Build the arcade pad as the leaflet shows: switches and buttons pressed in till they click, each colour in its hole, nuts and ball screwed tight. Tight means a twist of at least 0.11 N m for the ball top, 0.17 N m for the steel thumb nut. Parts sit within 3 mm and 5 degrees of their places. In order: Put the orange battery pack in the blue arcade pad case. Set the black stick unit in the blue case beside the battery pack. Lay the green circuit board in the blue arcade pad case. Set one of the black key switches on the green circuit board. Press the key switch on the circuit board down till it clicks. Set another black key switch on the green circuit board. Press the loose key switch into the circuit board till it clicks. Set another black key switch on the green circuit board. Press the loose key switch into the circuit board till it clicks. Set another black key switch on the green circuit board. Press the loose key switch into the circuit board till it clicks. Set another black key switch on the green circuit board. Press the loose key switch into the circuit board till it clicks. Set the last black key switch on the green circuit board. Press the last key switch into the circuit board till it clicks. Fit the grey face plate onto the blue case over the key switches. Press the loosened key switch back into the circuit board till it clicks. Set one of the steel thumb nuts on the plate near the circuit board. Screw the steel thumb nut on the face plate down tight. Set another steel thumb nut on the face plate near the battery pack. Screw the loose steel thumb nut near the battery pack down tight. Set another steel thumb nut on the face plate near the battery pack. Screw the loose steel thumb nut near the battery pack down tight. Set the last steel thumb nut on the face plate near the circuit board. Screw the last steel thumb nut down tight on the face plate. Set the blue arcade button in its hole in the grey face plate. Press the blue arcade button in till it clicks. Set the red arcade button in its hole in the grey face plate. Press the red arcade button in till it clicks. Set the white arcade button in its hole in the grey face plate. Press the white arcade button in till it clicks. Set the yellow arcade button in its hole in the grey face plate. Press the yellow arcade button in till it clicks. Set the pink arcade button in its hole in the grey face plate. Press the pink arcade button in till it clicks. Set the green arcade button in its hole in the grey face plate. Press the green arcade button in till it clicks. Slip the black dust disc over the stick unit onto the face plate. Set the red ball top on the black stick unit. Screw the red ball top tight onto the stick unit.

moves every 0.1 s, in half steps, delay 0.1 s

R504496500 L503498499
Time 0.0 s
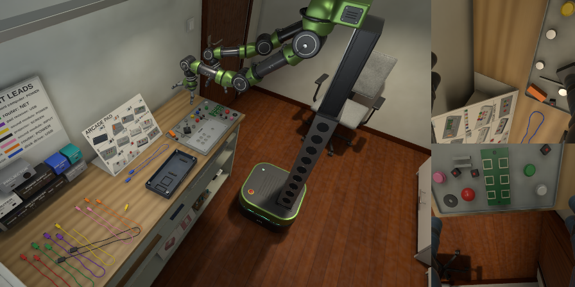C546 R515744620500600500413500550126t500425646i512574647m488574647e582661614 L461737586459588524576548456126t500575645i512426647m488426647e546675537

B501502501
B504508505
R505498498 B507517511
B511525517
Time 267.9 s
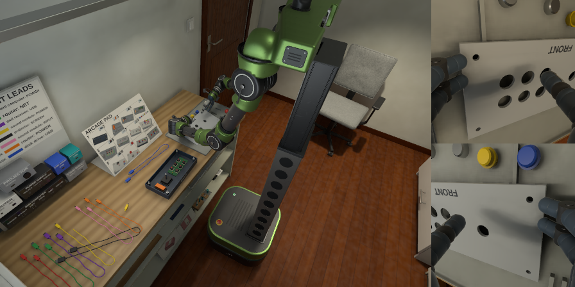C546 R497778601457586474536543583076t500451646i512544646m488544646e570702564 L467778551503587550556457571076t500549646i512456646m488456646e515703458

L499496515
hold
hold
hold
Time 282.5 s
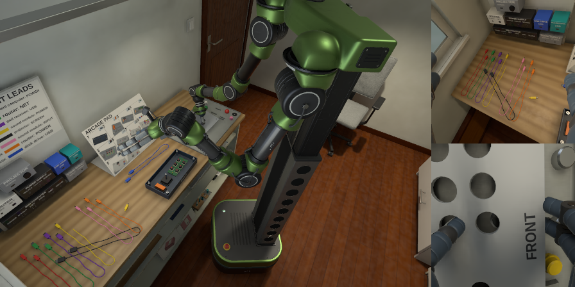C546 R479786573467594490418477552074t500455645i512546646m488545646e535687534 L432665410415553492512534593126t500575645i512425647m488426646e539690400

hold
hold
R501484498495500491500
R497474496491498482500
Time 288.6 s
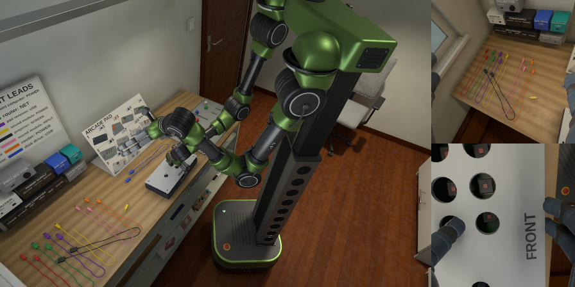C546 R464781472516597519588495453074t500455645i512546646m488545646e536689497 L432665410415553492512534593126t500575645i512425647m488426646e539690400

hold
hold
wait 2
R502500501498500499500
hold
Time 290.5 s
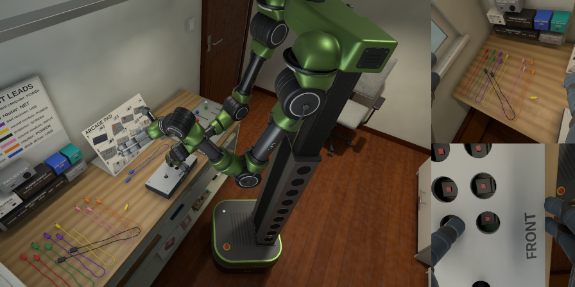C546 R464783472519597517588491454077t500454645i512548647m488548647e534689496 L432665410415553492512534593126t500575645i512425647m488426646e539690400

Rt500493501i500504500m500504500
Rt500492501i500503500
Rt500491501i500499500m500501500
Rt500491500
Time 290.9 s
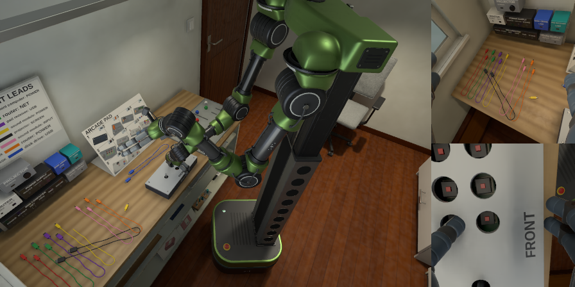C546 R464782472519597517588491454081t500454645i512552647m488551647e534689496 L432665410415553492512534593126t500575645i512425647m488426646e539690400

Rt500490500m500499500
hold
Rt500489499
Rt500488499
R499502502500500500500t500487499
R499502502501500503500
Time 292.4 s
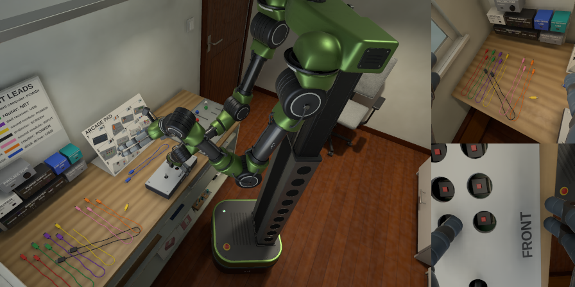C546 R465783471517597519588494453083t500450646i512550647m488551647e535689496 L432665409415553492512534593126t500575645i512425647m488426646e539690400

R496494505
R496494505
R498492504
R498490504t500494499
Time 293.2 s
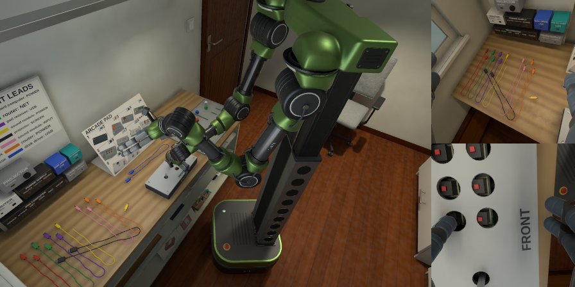C546 R464780472517597519588494454092t500441645i512550647m488551647e536689496 L432665410415553492512534593126t500575645i512425647m488426646e539690400

R501466503t500503501
R502468501t500507501
R504478502t500508501
R504488502
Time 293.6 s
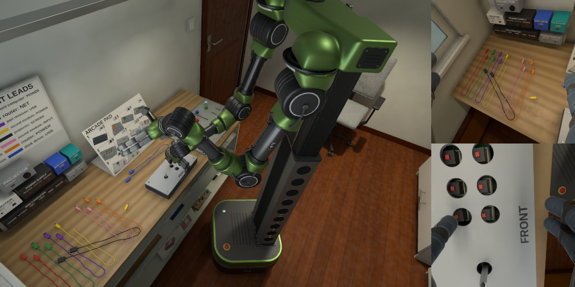C546 R464775472517597519588494453089t500444645i512550647m488551647e538690498 L432665410415553492512534593126t500575645i512425647m488426646e539690400

hold
hold
hold
R507498512488502501500
R515498525477504502500
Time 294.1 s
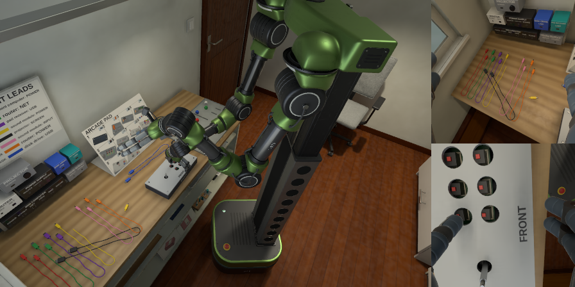C546 R464774472517597519588494453085t500448646i512550647m488551647e538690498 L432665410415553492512534593126t500575645i512425647m488426646e539690400

R523500540465504503500
R529502547458504504500
R525510541463504503500
R519518529474502503500
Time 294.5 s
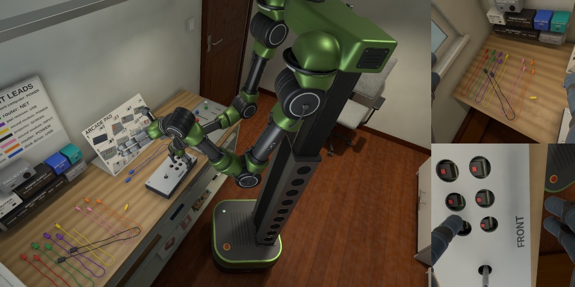C546 R467774478516599501587486453085t500448646i512550647m488551647e546692505 L432665410415553492512534593126t500575645i512425647m488426646e539690400

R509518513486502502500
R506512505
hold
hold
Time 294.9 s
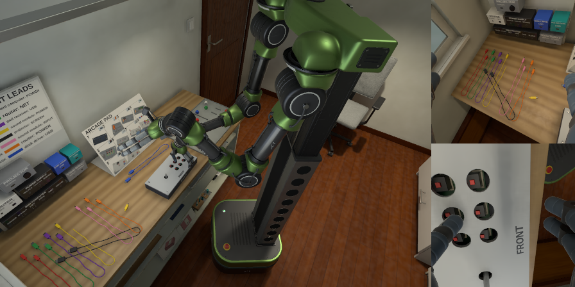C546 R468777480515598492587483454085t500448646i512550647m488551647e551693508 L432665410415553492512534593126t500575645i512425647m488426646e539690400

hold
hold
R501504503
R500508504
R500512504
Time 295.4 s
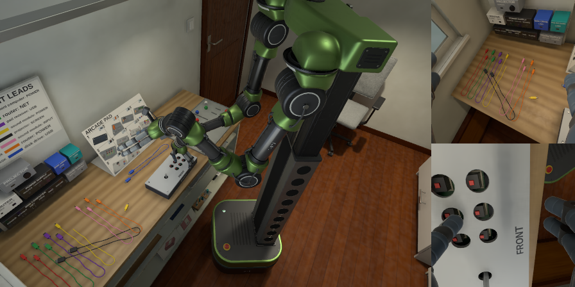C546 R468777480515599492587483454085t500448646i512550647m488551647e551693508 L432665410415553492512534593126t500575645i512425647m488426646e539690400

R501514503
R500514500
R500512500
R500510500
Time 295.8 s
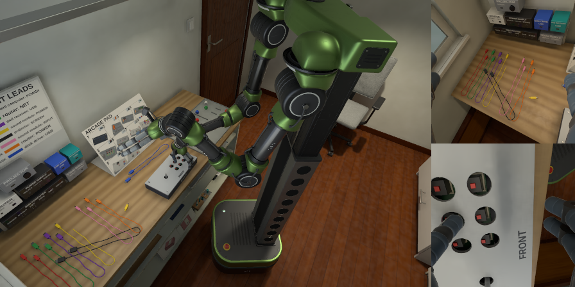C546 R468779480515599492587483454085t500448646i512550647m488551647e551693508 L432665410415553492512534593126t500575645i512425647m488426646e539690400

R502508501
R503508499
R504510500
hold
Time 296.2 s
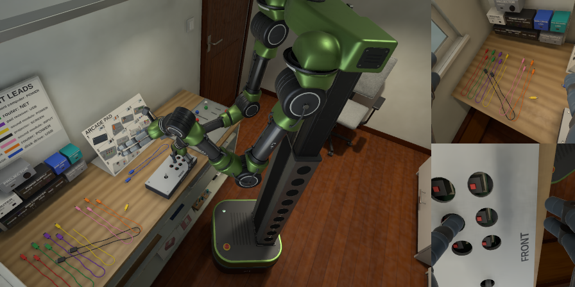C546 R468780480514599492587483454085t500449646i512550647m488551647e550693508 L432665410415553492512534593126t500575645i512425647m488426646e539690400

hold
hold
R504508500
R504510500
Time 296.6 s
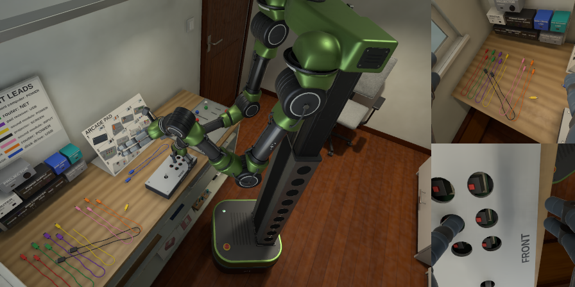C546 R468781480514599492587484454085t500449645i512550647m488551647e550693508 L432665410415553492512534593126t500575645i512425647m488426646e539690400

R504512500
Rt500499500
hold
R506510501
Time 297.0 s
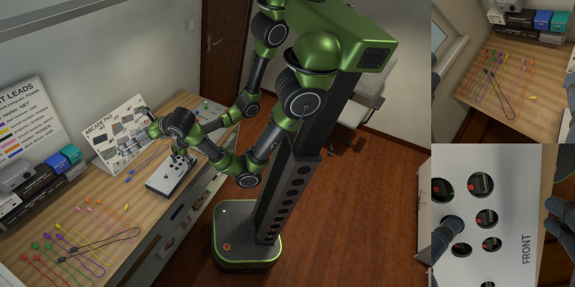C546 R468781480513599493587485453084t500449645i512550647m488551647e550692508 L432665410415553492512534593126t500575645i512425647m488426646e539690400

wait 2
R507508499
R510508498t500498501
hold
R511506496
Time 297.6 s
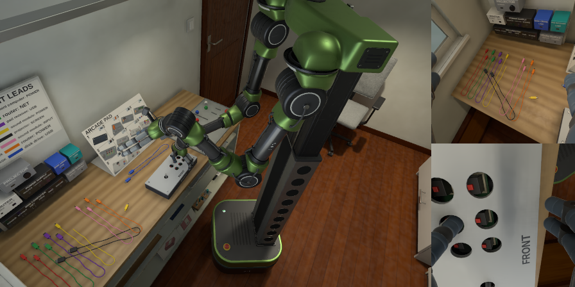C546 R468781480513599493587485453085t500448645i512550647m488551647e550693508 L432665410415553492512534593126t500575645i512425647m488426646e539690400

hold
R510506498
R510506498
Rt500502501
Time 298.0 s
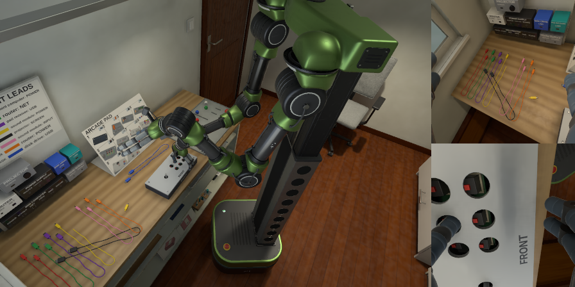C546 R469781480513599493587485453088t500446646i512550647m488551647e551693508 L432665410415553492512534593126t500575645i512425647m488426646e539690400

hold
Rt500504501
Rt500505500
Rt500506500
hold
R509506500t500507501
R510506498
R512504497t500508501
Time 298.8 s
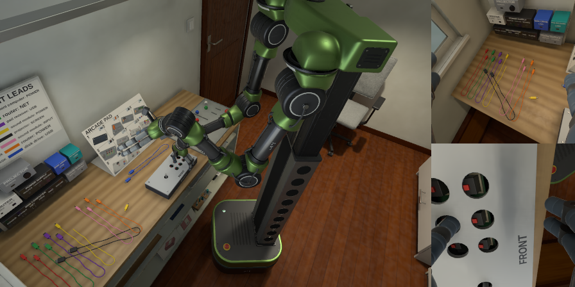C546 R469781480513599493587485453088t500446645i512550647m488551647e551693508 L432665410415553492512534593126t500575645i512425647m488426646e539690400

R514504498
hold
Rt500508500
hold
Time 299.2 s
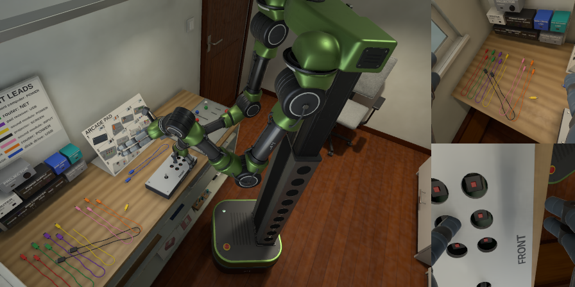C546 R469781479514599492587484454086t500447646i512550647m488551647e551693508 L432665410415553492512534593126t500575645i512425647m488426646e539690400

R510504498
hold
Rt500509501
hold
R506502501
R504500502t500510501
R503498504
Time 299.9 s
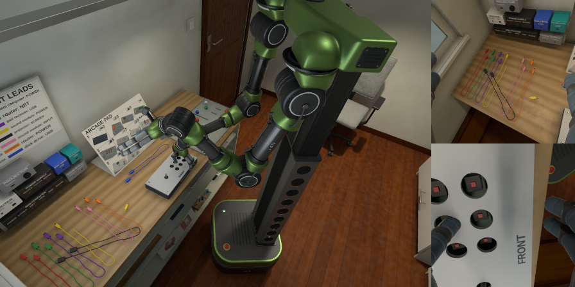C546 R469781479514599492587484454086t500447645i512550647m488551647e551693508 L432665410415553492512534593126t500575645i512425647m488426646e539690400

R501496503t500510501
R501494503t500509500
R501492503
R501488503
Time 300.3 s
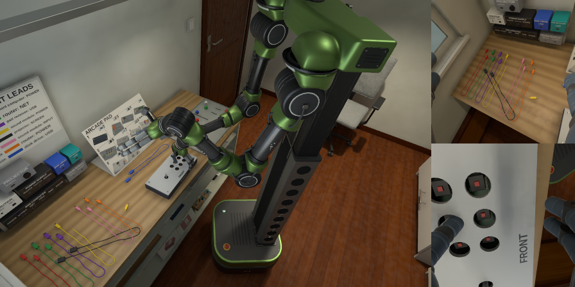C546 R469781480515599492587483454084t500450646i512550647m488551647e551693508 L432665410415553492512534593126t500575645i512425647m488426646e539690400

R501484503
R502478501t500506500
R502472501t500504500
R502464501t500499500
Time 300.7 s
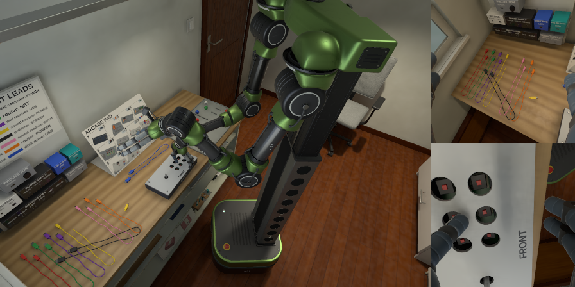C546 R469778480515599492587483454078t500456646i512550647m488551647e551693508 L432665410415553492512534593126t500575645i512425647m488426646e539690400

R502458501t500494500
R502466501t500493500
hold
hold
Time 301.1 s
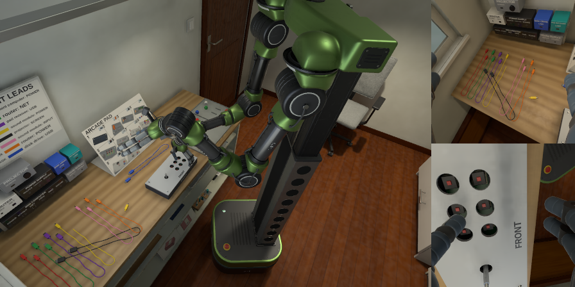C546 R469773480515599492587483454083t500450646i512550647m488551647e553693509 L432665410415553492512534593126t500575645i512425647m488426646e539690400

hold
hold
R496502485502500501500t500495500i500505500m500504500
R490506471503500504500t500492500i500508500m500507500
R483510457
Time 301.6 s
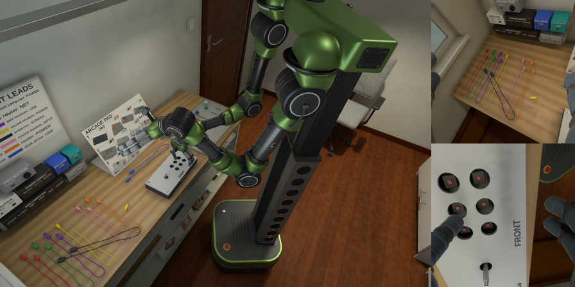C546 R468772480515599492587483454086t500448646i512551647m488551647e553693509 L432665410415553492512534593126t500575645i512425647m488426646e539690400

R483514452502500505500
R486520460
R492524474
R497520488
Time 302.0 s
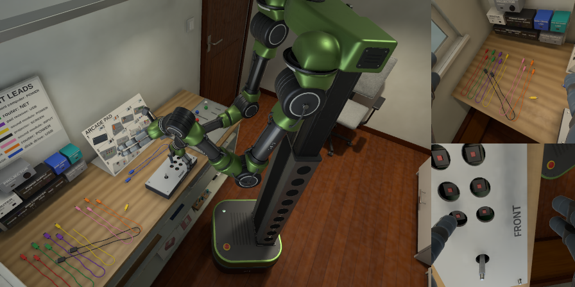C546 R466775473513599493587486453099t500441646i512558647m488557647e548692506 L432665410415553492512534593126t500575645i512425647m488426646e539690400

hold
hold
hold
hold
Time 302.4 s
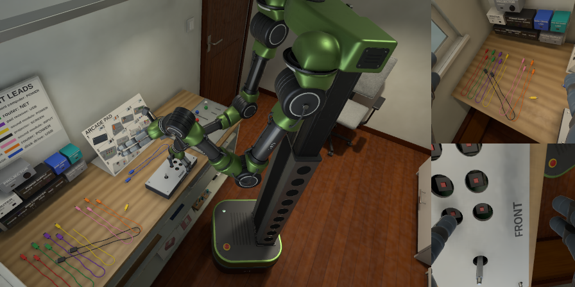C546 R465777471512599493587486453099t500441646i512558647m488557647e546692505 L432665410415553492512534593126t500575645i512425647m488426646e539690400

R502506501
R503514499
R503518499
R503520499
R503524499
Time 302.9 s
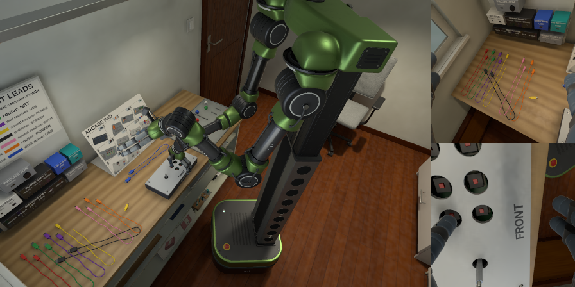C546 R465779471512599493587486453099t500441646i512558647m488557647e546692505 L432665410415553492512534593126t500575645i512425647m488426646e539690400

R504530500
R505532498
R510536498
R512534499
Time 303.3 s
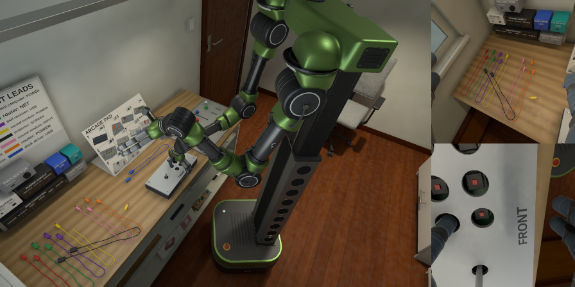C546 R465782471511599494588487453099t500441645i512558647m488557647e545692504 L432665410415553492512534593126t500575645i512425647m488426646e539690400

R511530501
R507518503497498492500t500500501
R505506504
R502496505
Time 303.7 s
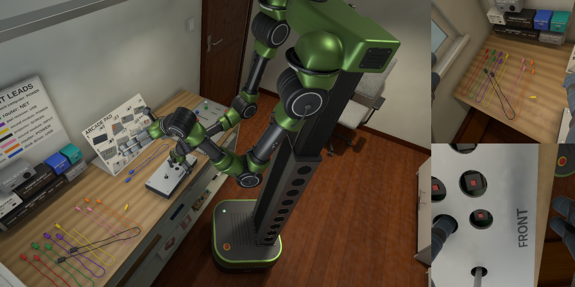C546 R465783471507600495588491453100t500440645i512558647m488557647e545692504 L433665410415553492512534593126t500575645i512425647m488426646e539690400

R502486505
R503480504t500500501
R503476504
R504474502
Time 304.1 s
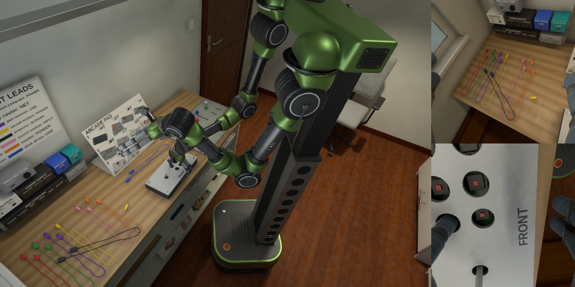C546 R465781471511599494588488454099t500441646i512558647m488557647e545692504 L432665410415553492512534593126t500575645i512425647m488426646e539690400

R502474501
R502480501
hold
hold
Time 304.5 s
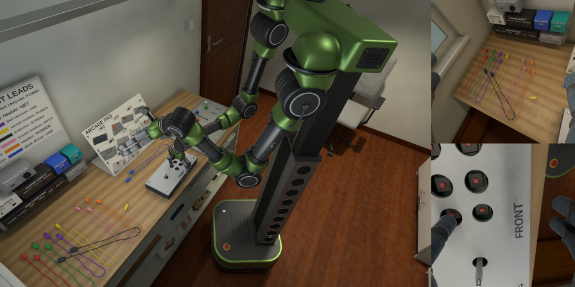C546 R465778471512599494588486454100t500441646i512558647m488557647e546692505 L432665410415553492512534593126t500575645i512425647m488426646e539690400

hold
hold
hold
R505486513t500507500i500493500m500493500
R506474529501502503500t500510500i500489500m500489500
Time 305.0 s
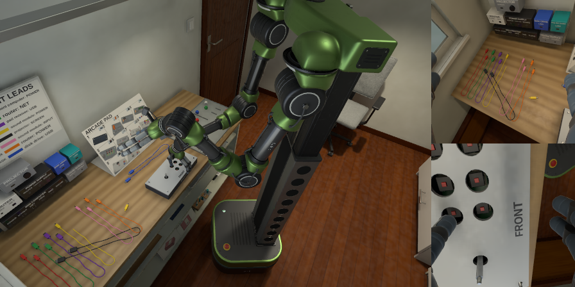C546 R465777471512599494588486454099t500441646i512558647m488557647e546692505 L432665410415553492512534593126t500575645i512425647m488426646e539690400

R511476565501506503500t500510500i500489500m500489500
R516486601503510504500t500510500i500489500m500489500
R520496631503512504500t500510500i500489500m500489500
R523502648504512506500t500510500i500489500m500489500
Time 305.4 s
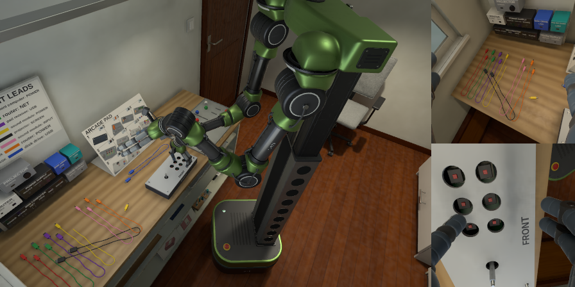C546 R466774482511599494586488451074t500453646i512545647m488544647e551693508 L432665410415553492512534593126t500575645i512425647m488426646e539690400

R524504655504512506500t500511500i500488500m500488500
R526506660504514506500t500512500i500488500m500488500
R526504660505514504500t500512500i500488500m500487500
R526506660506514505500t500506499i500497499m500498499
